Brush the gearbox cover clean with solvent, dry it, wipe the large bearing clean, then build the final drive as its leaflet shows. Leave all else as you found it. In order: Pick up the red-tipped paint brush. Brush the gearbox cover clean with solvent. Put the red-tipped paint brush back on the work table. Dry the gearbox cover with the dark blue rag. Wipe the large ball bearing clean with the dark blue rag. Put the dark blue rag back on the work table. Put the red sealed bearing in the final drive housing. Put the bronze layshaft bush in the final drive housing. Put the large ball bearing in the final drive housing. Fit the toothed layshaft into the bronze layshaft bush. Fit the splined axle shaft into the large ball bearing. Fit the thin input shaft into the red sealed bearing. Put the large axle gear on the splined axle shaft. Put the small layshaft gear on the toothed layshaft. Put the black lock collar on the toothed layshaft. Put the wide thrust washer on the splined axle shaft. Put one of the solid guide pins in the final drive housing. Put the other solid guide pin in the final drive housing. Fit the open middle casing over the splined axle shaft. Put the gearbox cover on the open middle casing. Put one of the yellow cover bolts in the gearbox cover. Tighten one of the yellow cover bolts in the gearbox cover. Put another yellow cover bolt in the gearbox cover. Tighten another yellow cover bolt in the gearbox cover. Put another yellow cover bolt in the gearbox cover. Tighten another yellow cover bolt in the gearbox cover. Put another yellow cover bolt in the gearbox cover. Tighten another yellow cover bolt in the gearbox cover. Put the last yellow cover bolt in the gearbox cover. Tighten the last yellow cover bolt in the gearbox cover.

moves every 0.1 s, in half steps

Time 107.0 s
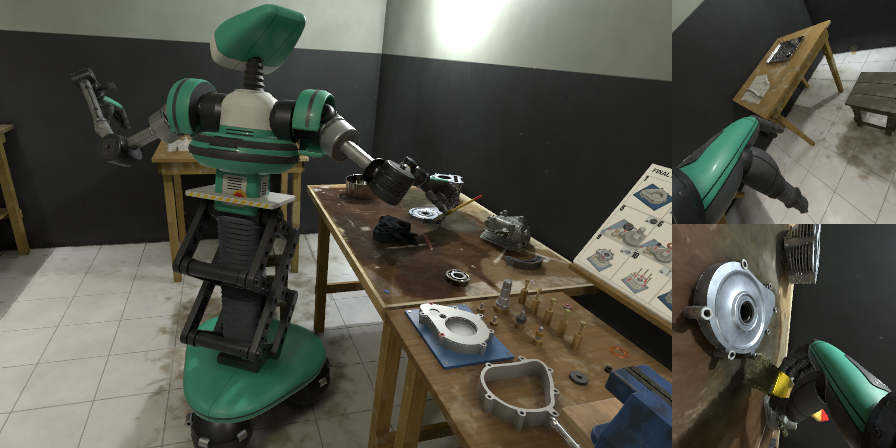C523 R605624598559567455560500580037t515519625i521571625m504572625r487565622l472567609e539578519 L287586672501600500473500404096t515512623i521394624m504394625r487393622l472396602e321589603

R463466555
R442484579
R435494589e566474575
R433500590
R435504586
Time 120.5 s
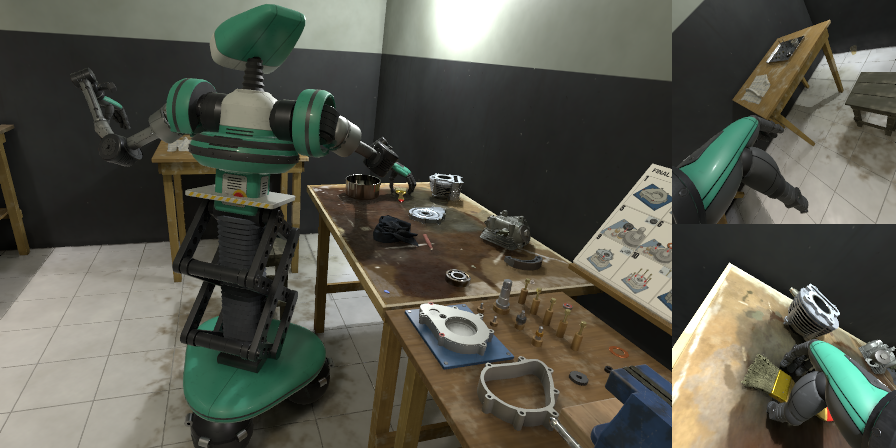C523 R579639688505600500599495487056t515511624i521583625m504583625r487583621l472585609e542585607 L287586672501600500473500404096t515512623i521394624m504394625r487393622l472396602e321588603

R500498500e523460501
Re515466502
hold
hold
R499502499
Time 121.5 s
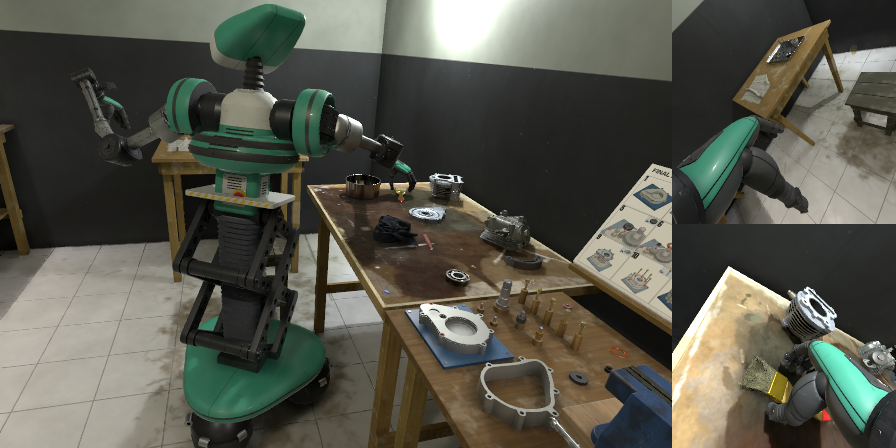C523 R579635688505600500599495487059t515510624i521584625m504584625r487585621l472587609e546577606 L287586672501600500473500404096t515512623i521394624m504394625r487393622l472396602e321588603

R491466451500488500500
R485474421500478500500
R481478396499468501500e564470374
R477482386499454501500e559448354
R476488387499442501500
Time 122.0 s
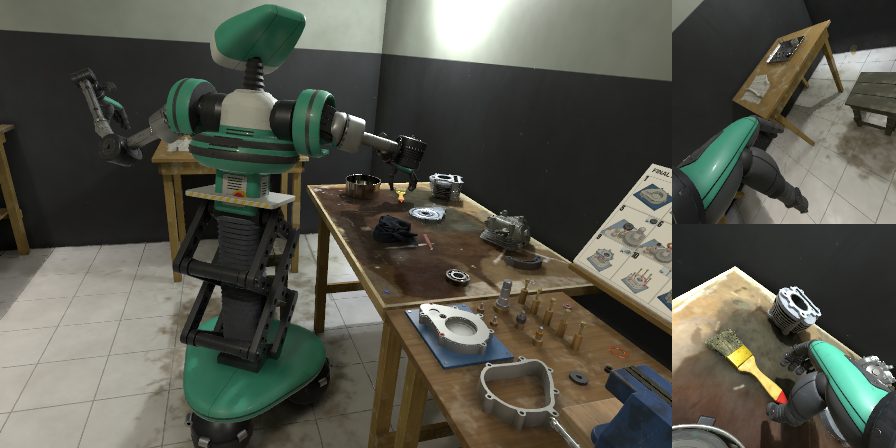C523 R574629665505600501599494516060t515510624i521584625m504584625r487585621l472587609e560571580 L287586672501600500473500404096t515512623i521394624m504394625r487393622l472396602e321589603

R473488387499436501500
R472490383497434503500
R472492380497436503500
R473492378498438504500
R472492377498440504500e445372388
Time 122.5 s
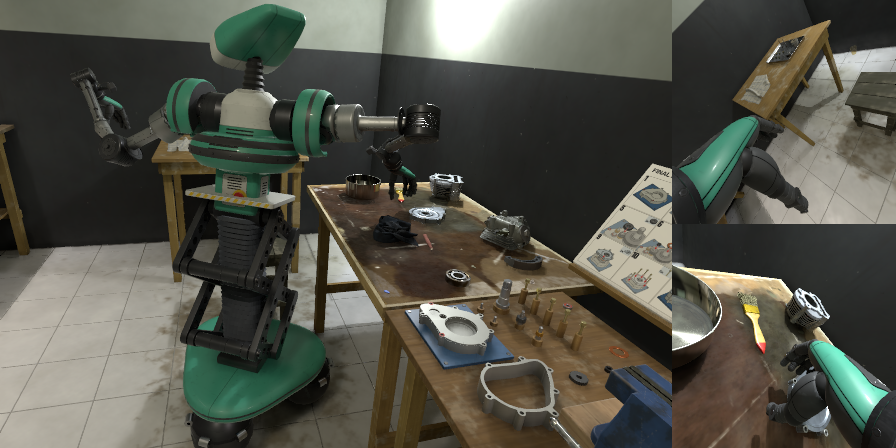C523 R567626634503600502574496567060t515510624i521584625m504584625r487585621l472587609e560543544 L287586672501600500473500404096t515512623i521394624m504394625r487393622l472396602e321588603

R472492377497440503500
R473494378497440503500
R473494378497438503500
R475492383499436501500
R476492387499434501500
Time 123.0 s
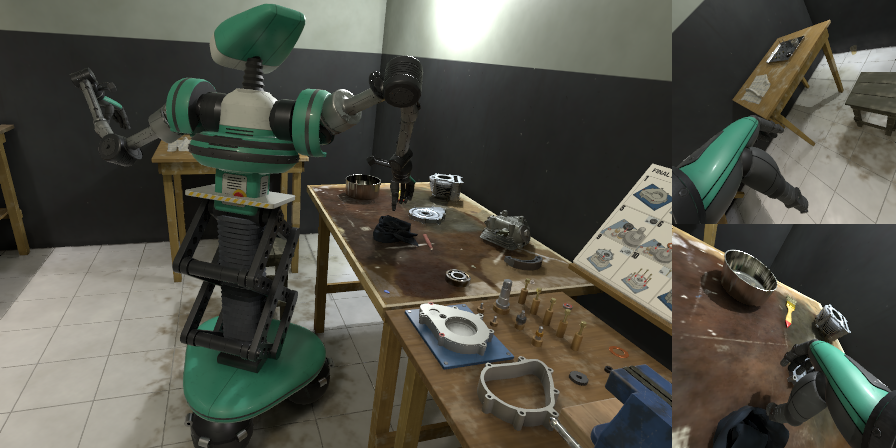C523 R560624603502600502527498596060t515510624i521584625m504584625r487585621l472587609e540515526 L287586672501600500473500404096t515512623i521394624m504394625r487393622l472396602e321588603

R478496390499436501500
R478504393497438503500
R479524403497454503500
R483550413497472503500
R488556436
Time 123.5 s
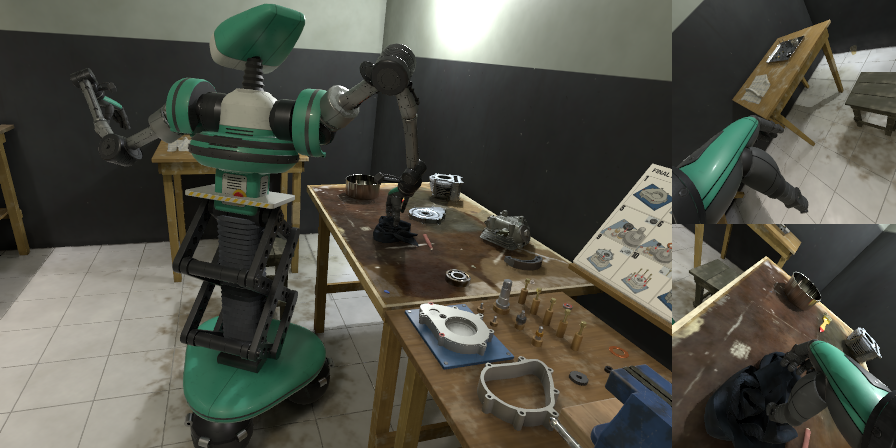C523 R554630578500600501487500599060t515510624i521584625m504584625r487585621l472587609e533508525 L287586672501600500473500404096t515512623i521394624m504394625r487393622l472396602e321588603

R491546454499496501500
R496528474
hold
hold
hold
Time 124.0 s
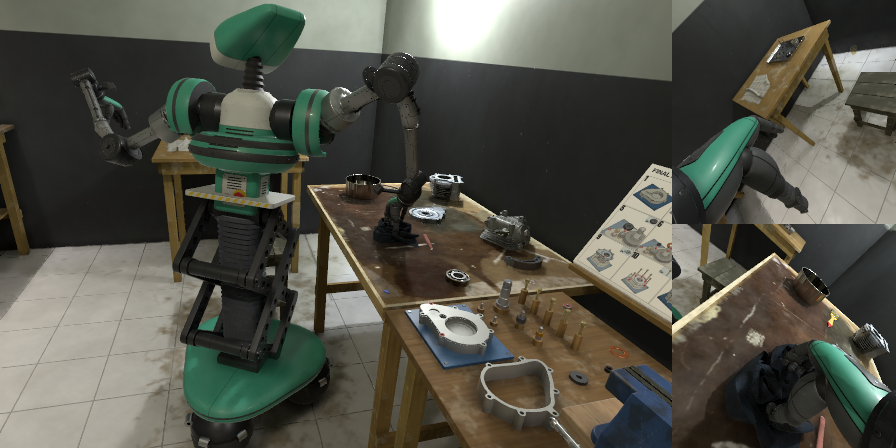C523 R553635574500600500486500599060t515510624i521584625m504584625r487585621l472587609e535513523 L287586672501600500473500404096t515512623i521394624m504394625r487393622l472396602e321588603

hold
hold
hold
R500504500
R500508500
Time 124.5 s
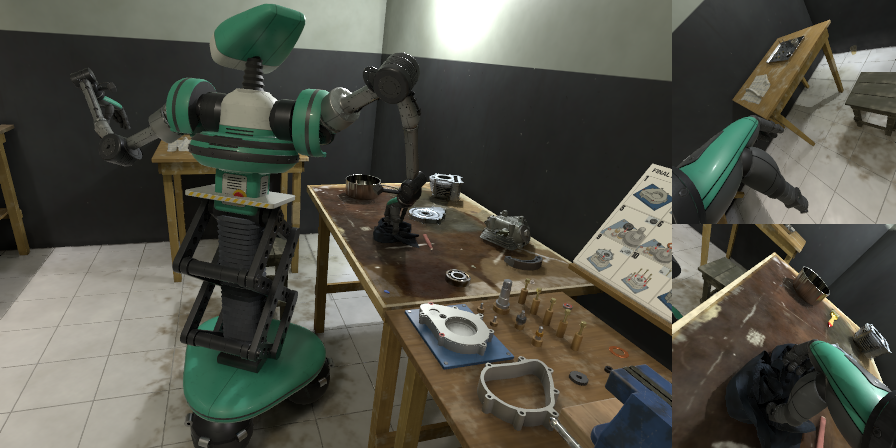C523 R553636574500600500486500599060t515510624i521584625m504584625r487585621l472587609e535513523 L287586672501600500473500404096t515512623i521394624m504394625r487393622l472396602e321588603

R500512500
R500510500
R500510500
R500510500
R500510500
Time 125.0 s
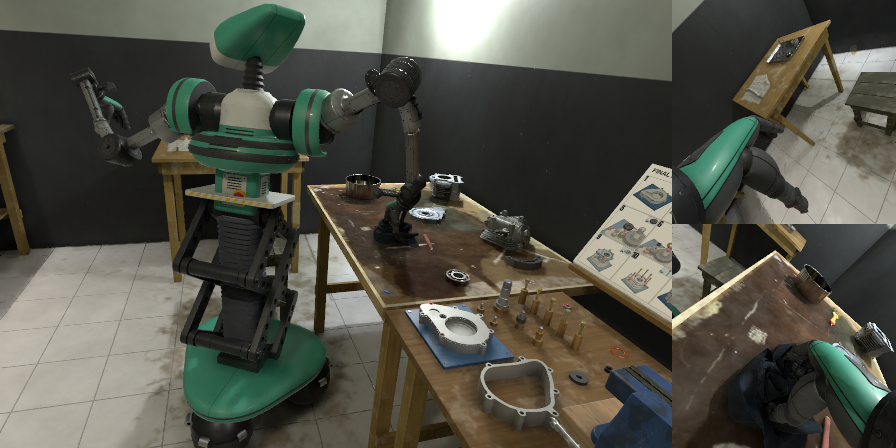C523 R553638574500600500486500599060t515510624i521584625m504584625r487585621l472587609e537515522 L287586672501600500473500404096t515512623i521394624m504394625r487393622l472396602e321588603

R500500500
Ri499500500
Rm501500500
hold
hold
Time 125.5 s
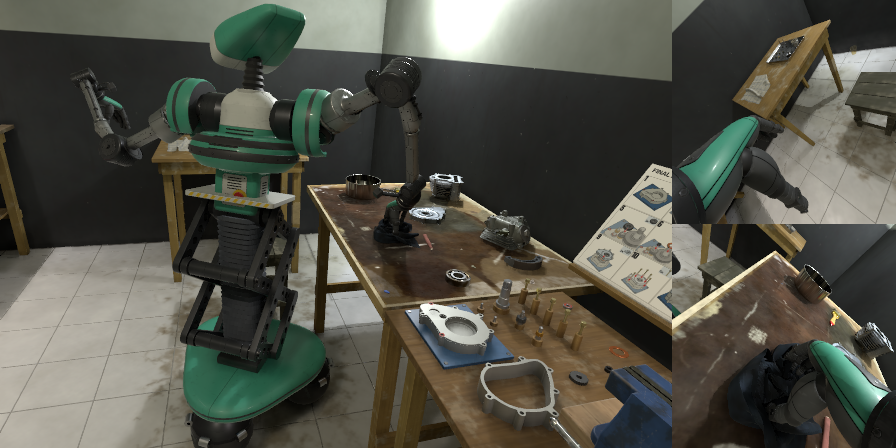C523 R553638574500600500486500599060t515509624i521584625m504584625r487585621l472587609e537515522 L287586672501600500473500404096t515512623i521394624m504394625r487393622l472396602e321588603

hold
Rt500503500i500498500m500498500r500498500l500498500
Rt500506500i500495500m500495500r500495500l500496500
Rl500496500
R501502499t500505500i500495500m500495500r500495500l500496500
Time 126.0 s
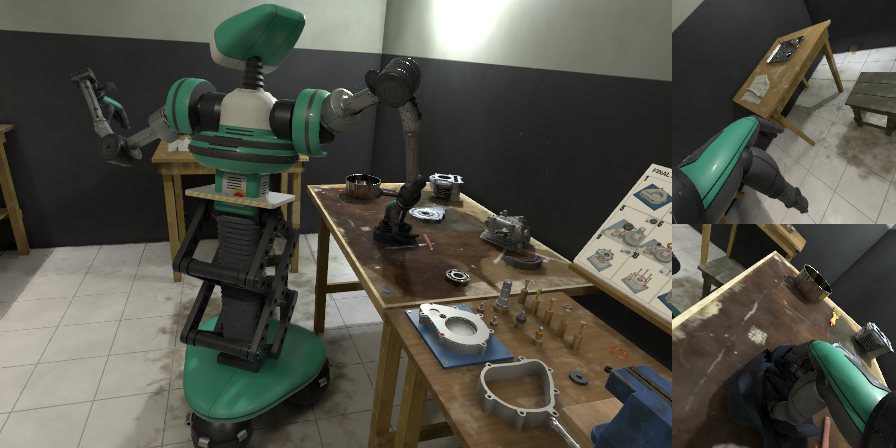C523 R553638574500600500486500599051t515514624i521581625m504580625r487580621l472582610e537515522 L287586672501600500473500404096t515512623i521394624m504394625r487393622l472396602e321588603

Rt500504500i500495500m500495500r500495500l500496500
Rt500504500i500495500r500495500l500496500
Rt500504500i500495500m500495500r500495500l500496500
Ri500495500m500495500r500496500l500496500
Rt500503500i500495500r500496500l500496500
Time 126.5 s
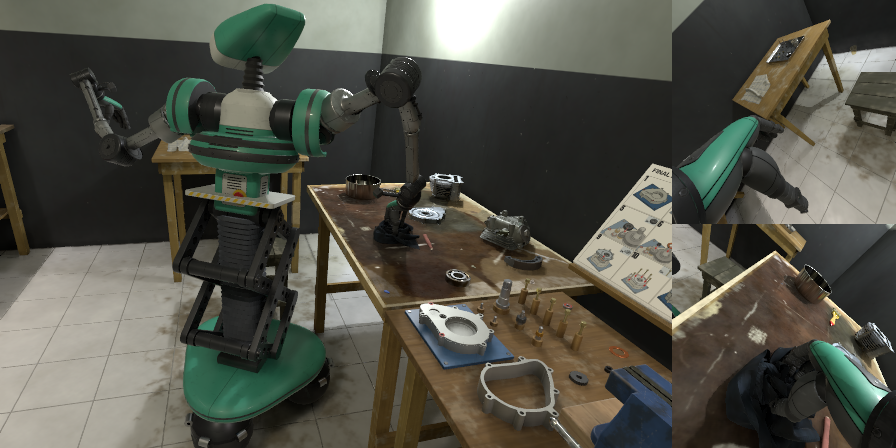C523 R553638574500600500486500599039t515520624i521575625m504573625r487573621l472576610e537515522 L287586672501600500473500404096t515512623i521394624m504394625r487393622l472396602e321588603

Rt500503500i500495500m500495500r500496500l500496500
Rt500504500i500495500m500496500r500496500l500496500
Ri500495500m500496500r500496500l500495500
Rt499504500i500495500m500495500r500496500l500495500
Rt499504500i500495500r500496500l500495500
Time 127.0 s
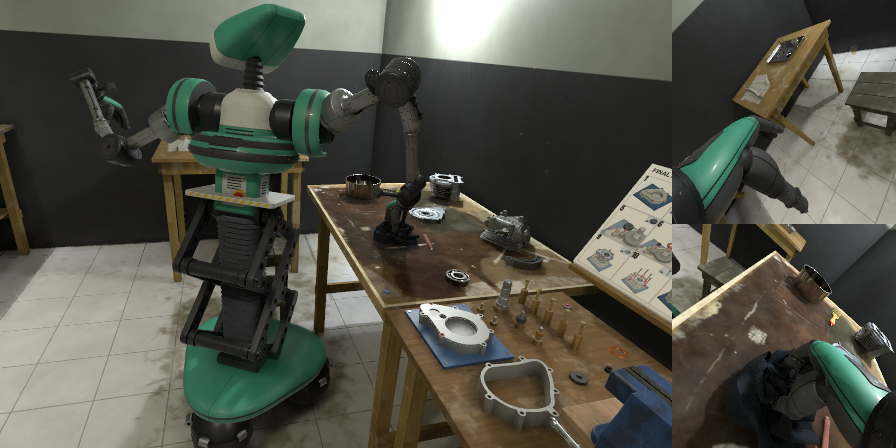C523 R553638574500600500486500599029t515524624i521569625m504567625r487567621l472569610e537515522 L287586672501600500473500404096t515512623i521394624m504394625r487393622l472396602e321588603

Rt500504500i500495500m500495500r500496500l501494500
Rt500504500i500495500m500495500r500496500l501494500
Rt500504500i500495500m500495500r500496500l500494500
Rt500505500i500494500m500495500r500496500l500494500
Rt500505500i500494500m500495500r500496500l500494500
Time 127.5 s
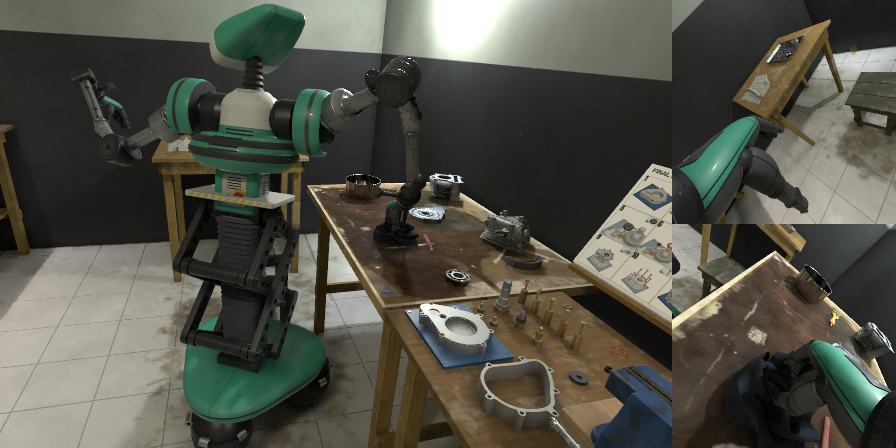C523 R553638574500600500486500599016t515530624i521562626m504560625r487560621l472559610e537515522 L287586672501600500473500404096t515512623i521394624m504394625r487393622l472396602e321588603

Rt500505500i500494500m500495500r500496500l500494500
Rt500505500i500493500m500495500r500496500l500494500
Rt500505500i500493500m500495500r500496500l500494500
Rt500506500i500492500m500494500r500496500l500494499
Rt500507499i500491498m500494499r500495500
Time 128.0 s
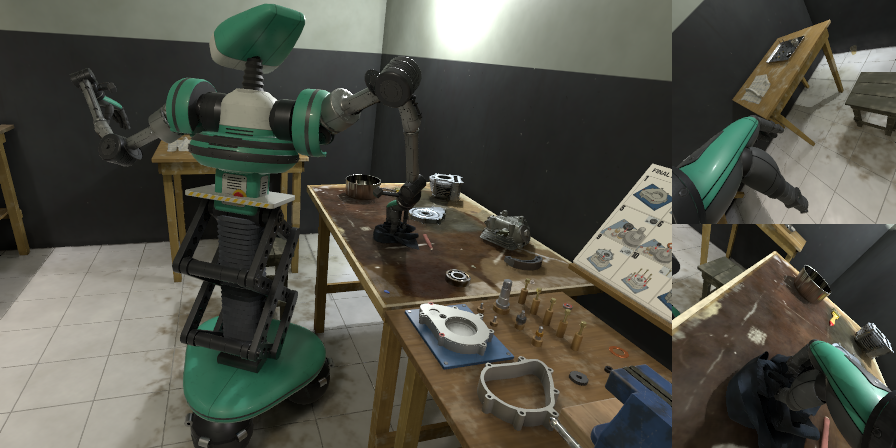C523 R553638574500600500486500599005t515534625i521555627m504554626r487554621l472550609e537515522 L287586672501600500473500404096t515512623i521394624m504394625r487393622l472396602e321588603

R501502499t500508499i500491497m500493499r500495500
Rt500506499i500495499m500497499r500494500
Rt501521493i499490496m500495497
Rt504536485i498483492m501491495
R500504500t506545476i497475487m501487493
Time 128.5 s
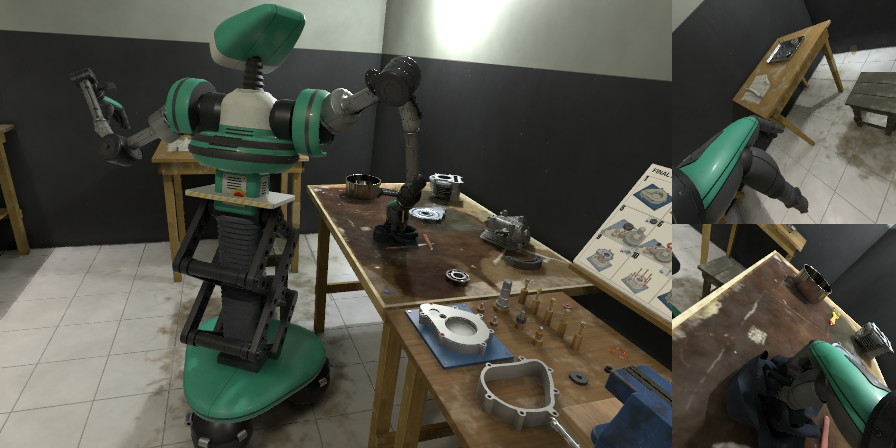C523 R554638574500600500486500599002t515535626i522551626m504552626r487548622l472549609e537515522 L287586672501600500473500404096t515512623i521394624m504394625r487393622l472396602e321588603

hold
hold
hold
hold
hold
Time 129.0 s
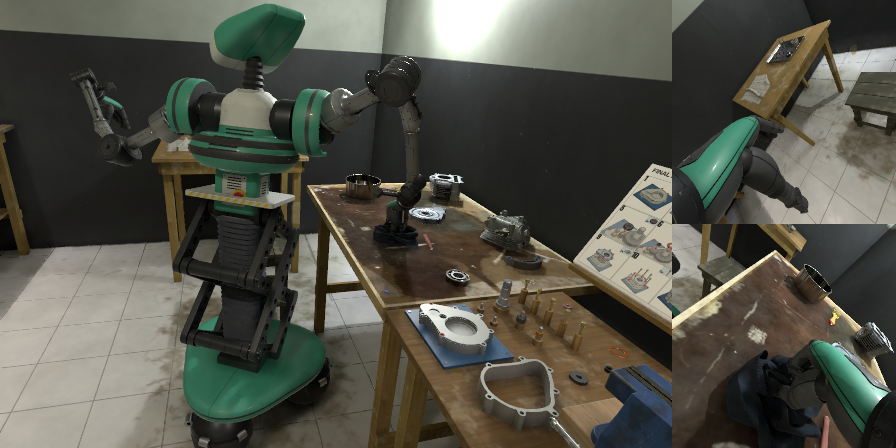C523 R554638574500600500486500599001t515536625i522551626m504552626r487547621l472549609e537515522 L287586672501600500473500404096t515512623i521394624m504394625r487393622l472396602e321588603

R500476500
R501448501500498500500
R505428509500496500500
R513422518500494500500
R531424540500486500500
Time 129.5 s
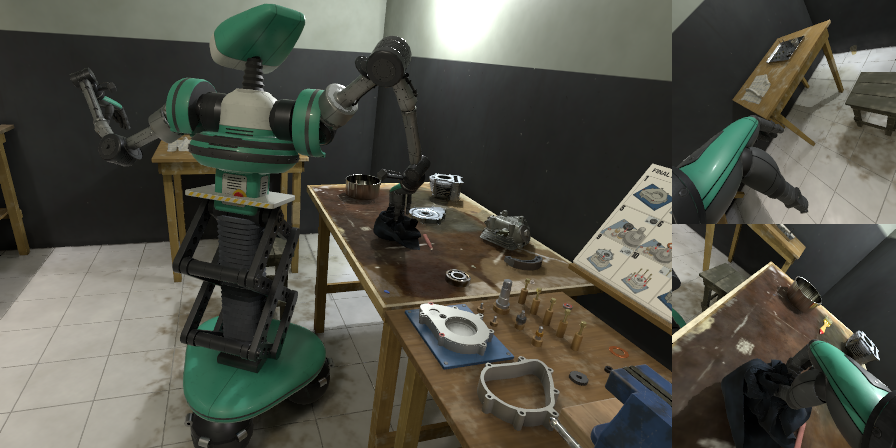C523 R556622576501600500483500599001t515536625i522552626m504552626r487547621l472549609e530504527 L287586672501600500473500404096t515512623i521394624m504394625r487393622l472396602e321588603

R548432559500478500500t505543477
R560442572500474500500
R564450580501474501500
R567460583501474501500
R567468583500474500500
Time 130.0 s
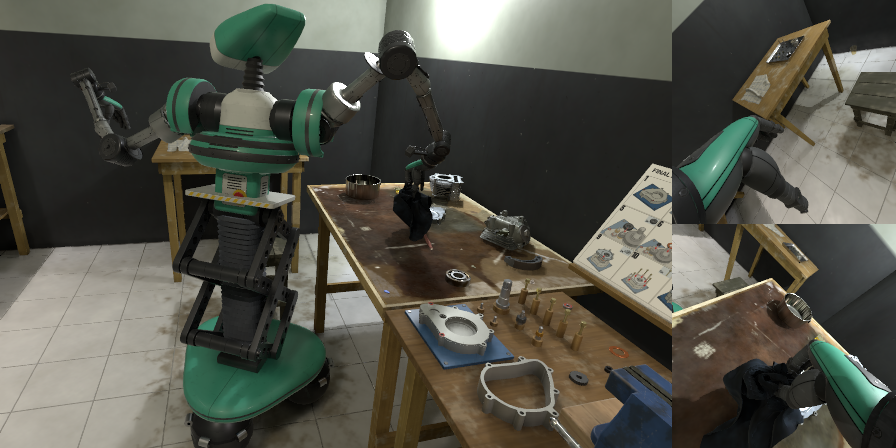C523 R572609596500600500460500592001t516536625i522552626m504552626r487547621l472549609e537500541 L287586672501600500473500404096t515512623i521394624m504394625r487393622l472396602e321588603

R569476585500474500500
R571482587501476499500
R571488587501476499500
R567498583501476499500
R556534568501482499500
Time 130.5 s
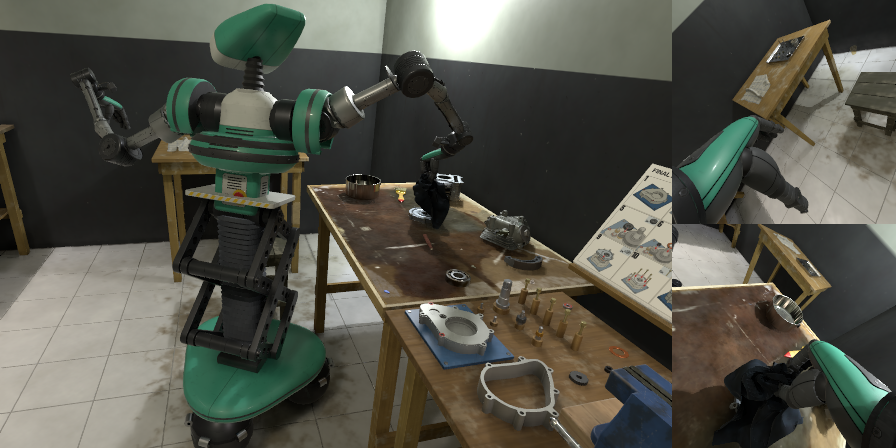C523 R590606619500600499441500580001t516536625i522552626m504552626r487547621l472549609e552512556 L287586672501600500473500404096t515512623i521394624m504394625r487393622l472396602e321588603

R543570550501490499500
R528592534501496499500
R517596522
R511580512
R507556507
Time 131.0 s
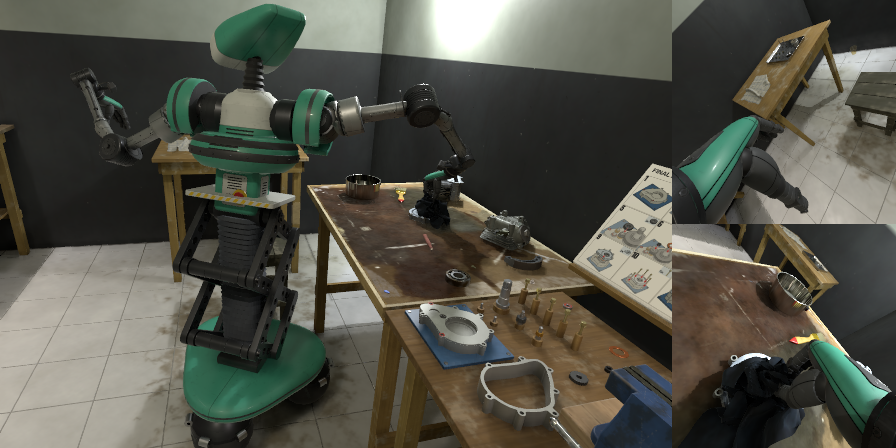C523 R596628625499600499438500579001t516536625i522552626m504552626r487547621l472549609e561533564 L287586672501600500473500404096t515512623i521394624m504394625r487393622l472396602e321588603

R504528504
R501510501
hold
hold
hold
